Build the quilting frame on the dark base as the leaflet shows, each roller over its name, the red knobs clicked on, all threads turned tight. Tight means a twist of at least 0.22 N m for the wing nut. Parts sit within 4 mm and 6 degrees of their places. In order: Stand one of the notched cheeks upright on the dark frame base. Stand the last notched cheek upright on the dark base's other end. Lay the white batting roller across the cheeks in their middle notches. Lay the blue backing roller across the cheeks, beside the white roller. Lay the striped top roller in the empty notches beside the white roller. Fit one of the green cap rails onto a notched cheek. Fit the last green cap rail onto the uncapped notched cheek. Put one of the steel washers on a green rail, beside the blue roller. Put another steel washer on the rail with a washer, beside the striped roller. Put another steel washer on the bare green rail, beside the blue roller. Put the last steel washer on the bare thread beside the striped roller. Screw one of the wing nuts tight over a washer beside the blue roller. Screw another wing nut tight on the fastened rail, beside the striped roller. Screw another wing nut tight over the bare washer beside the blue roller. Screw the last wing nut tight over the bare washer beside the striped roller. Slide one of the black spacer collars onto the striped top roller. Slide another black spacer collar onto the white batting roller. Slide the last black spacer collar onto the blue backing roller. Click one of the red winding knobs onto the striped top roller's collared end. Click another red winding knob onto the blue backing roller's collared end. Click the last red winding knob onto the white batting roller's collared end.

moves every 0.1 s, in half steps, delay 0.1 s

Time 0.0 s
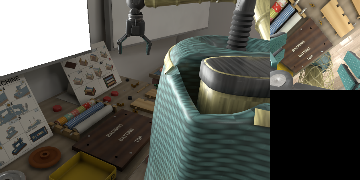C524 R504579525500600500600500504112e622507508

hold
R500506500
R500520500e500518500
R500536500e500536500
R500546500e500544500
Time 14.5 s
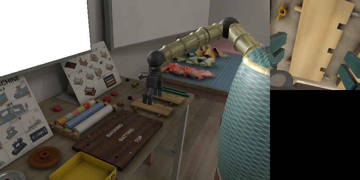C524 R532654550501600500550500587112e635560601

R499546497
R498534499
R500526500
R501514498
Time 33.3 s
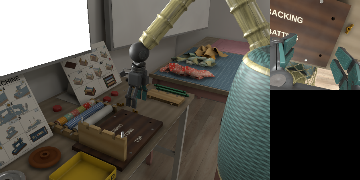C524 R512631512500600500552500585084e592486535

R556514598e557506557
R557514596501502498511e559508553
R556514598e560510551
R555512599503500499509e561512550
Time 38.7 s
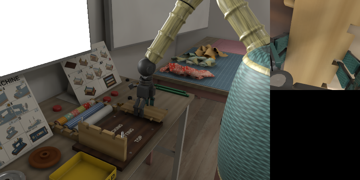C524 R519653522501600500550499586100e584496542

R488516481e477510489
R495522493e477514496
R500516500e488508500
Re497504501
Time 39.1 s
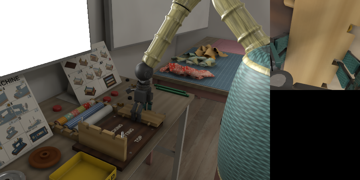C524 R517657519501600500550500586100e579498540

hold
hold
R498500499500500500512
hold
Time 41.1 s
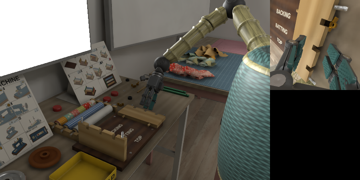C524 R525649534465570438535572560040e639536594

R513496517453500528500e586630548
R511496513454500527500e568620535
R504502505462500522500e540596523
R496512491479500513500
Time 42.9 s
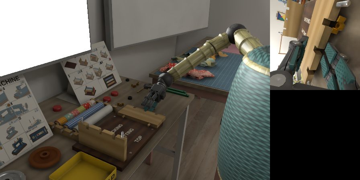C524 R524654532453534419517594530040e648567603

R491508481
R489506482
hold
R499500497
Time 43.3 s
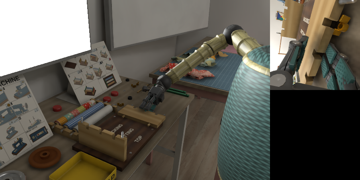C524 R522655529453534419517594530040e645568603

R501500498498500499484
hold
hold
hold
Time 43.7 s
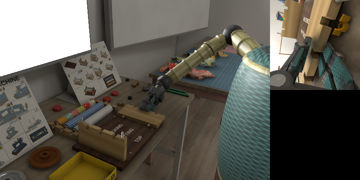C524 R522656529453534418517594529025e645568603

R500498500
R500494500
R498492499
hold
hold
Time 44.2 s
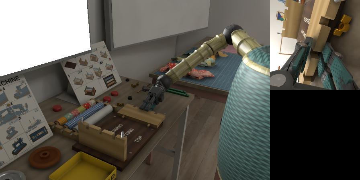C524 R522655529453534418517594529024e645568603

R500498500
hold
hold
hold
R501498498
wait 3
R499488497
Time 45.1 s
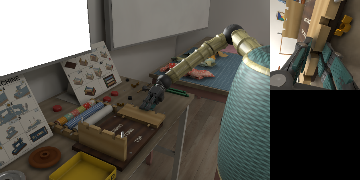C524 R522654529453534418517594529024e645567603

R499478495502500501493
R499472495
R497470494500500500488
R497470494
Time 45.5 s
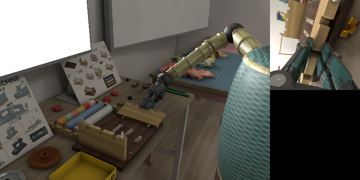C524 R522650528453534419517594530018e646564603

R499472495500500500491
R499472497
R498470499502498501500
R499474497506498497500
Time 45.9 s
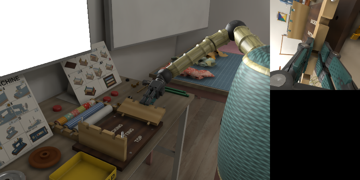C524 R522644527453535419518594530018e647561602

R499476497511500493500
R500468496520500489500e489430480
R501460494528500484500e489408471
R501452494534500481500e480388458
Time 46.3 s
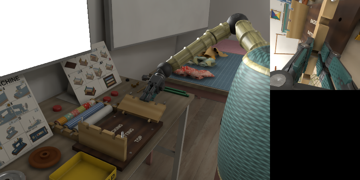C524 R522639527455545422522589539018e646550599

R501448494538500478500e472374444
R501450494539500477500e462364429
R500456496542500476500e453366417
R502464497545500475500e445374408
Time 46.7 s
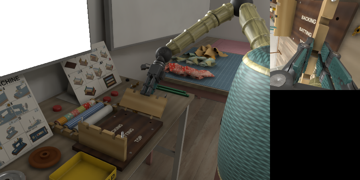C524 R522627526466574442537567564018e638515582

R503476495544500472500e437388405
R503486495544500472500e429404403
R500494496545500475500e425420403
R500500496544500477500e425436410
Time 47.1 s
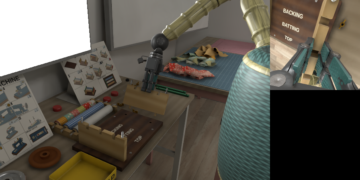C524 R523623526483594470547534581018e624493561

R502502497539500477500
R501500498532500481500
R500500496521498487500e451468430
R501500498511500493500
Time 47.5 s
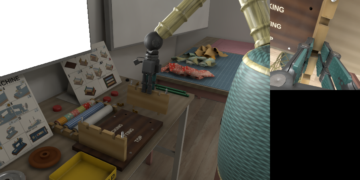C524 R523623525498600497550504586018e610483542

R502500501504500498500
hold
hold
hold
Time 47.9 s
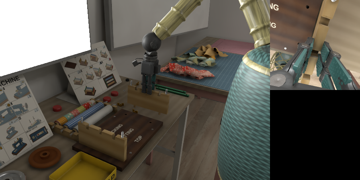C524 R523623525500600500550500587018e609482541

hold
R500500500
hold
hold
R486502487503500499500e482504492
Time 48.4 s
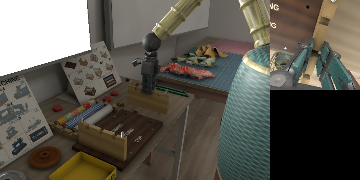C524 R523623525500600500550500587018e608482541

R471506474
R457510463
R450512459502500501500
R464518470
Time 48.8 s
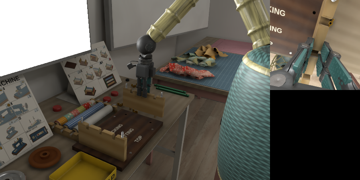C524 R515626518501600502550498587018e598483535

R480520483
R492512493
hold
hold
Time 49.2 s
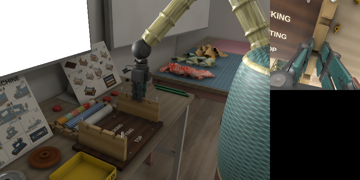C524 R512629516500600502550498587018e593485533

hold
hold
R501500498
R503502499
R502506501
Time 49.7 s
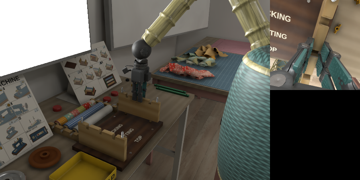C524 R512629516500600502550498587018e593485533

R500508500
R500508500
R500506500
R500506500
